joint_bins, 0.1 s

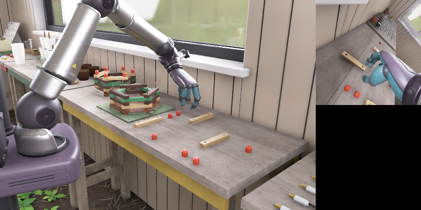R joints -17 35 13 84 -47 72 113, 576 120 69, 0 0 -100, 39 -92 0, 33, tips 15 23 124, 24 71 126, 6 71 125, -10 40 66, -22 39 60. Torso joints 516. Base. Camera 91 -819 422, 34 88 -32, 93 -36 -1

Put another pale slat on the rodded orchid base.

129 131 126 125 128 129 128 89 128 128 128 128 128 128 128 128 128 128 128 128 128 128 128 128 128 128 128
